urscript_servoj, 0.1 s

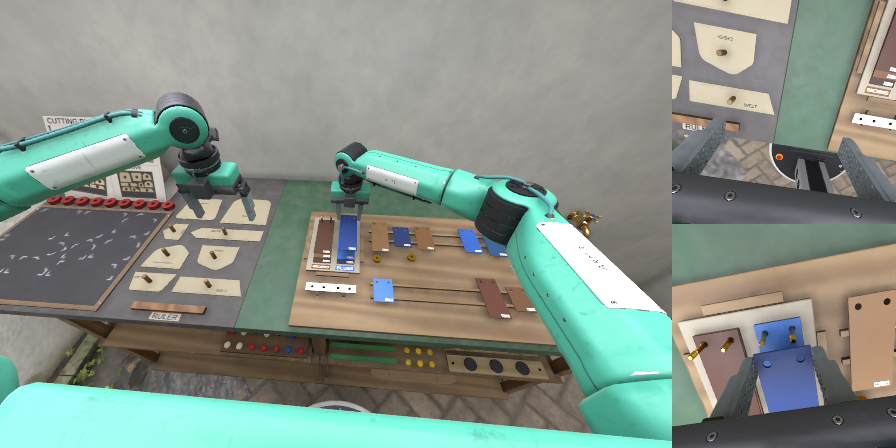R joints 81 8 -91 63 -98 84 55, 695 6 903, 0 0 -100, 1 -100 0, 53. L joints 91 59 -81 116 95 -99 58, 509 286 1073, 0 0 -100, 0 -100 0, 110. Torso joints 658. Base. Camera 136 8 1450, 69 5 -72, 7 -100 0
servoj([1.4127, 0.1399, -1.5853, 1.0968, -1.7024, 1.4642, 0.9592]) # right
rq_move(131) # right
servoj([1.5923, 1.0320, -1.4133, 2.0332, 1.6577, -1.7222, 1.0088]) # left
rq_move(0) # left
set_torso([0.658])
set_base([0.000, 0.000, 0.0000])

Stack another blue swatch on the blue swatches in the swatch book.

servoj([1.4128, 0.1327, -1.5848, 1.0824, -1.7014, 1.4648, 0.9562]) # right
rq_move(157) # right
set_base([0.000, 0.000, 0.0001])
